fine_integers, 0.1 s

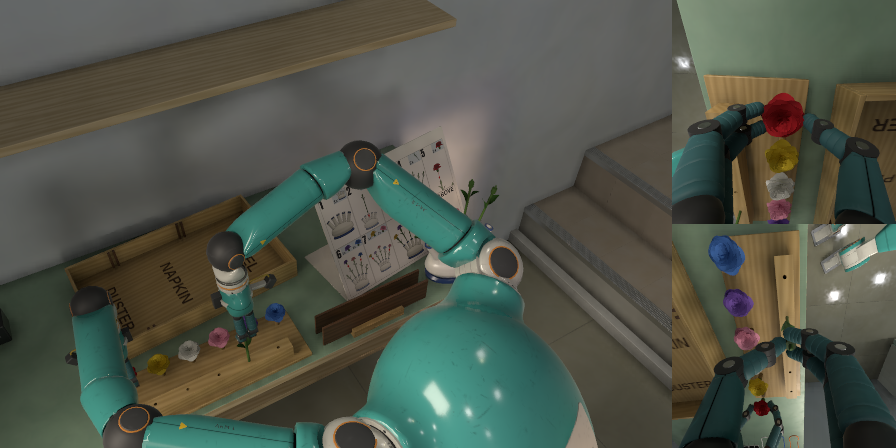R 461 92 154, 0 1 -100, -90 43 0, 0, tips 0 -6 144, 12 8 146, -12 10 146. L 634 282 70, 0 0 -100, 90 -43 0, 39, tips 0 29 145, 12 -29 146, -12 -25 146. Base. Camera -127 556 1159, 43 -58 -70, -81 -59 -1
46052,9249,15401,-16700,26583,110,0,0,-555,14396,1152,761,14582,-1151,974,14608,63421,28216,6995,26478,16808,-4,3911,0,2897,14510,1152,-2910,14644,-1152,-2539,14630,0,0,0

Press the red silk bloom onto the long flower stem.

46098,8845,18989,-16845,26422,125,0,0,282,14012,1152,-143,14113,-1152,447,14399,62955,27393,10218,26367,16979,-3,2425,0,755,13800,1152,-1008,14147,-1152,-945,14133,-15,-9,-2
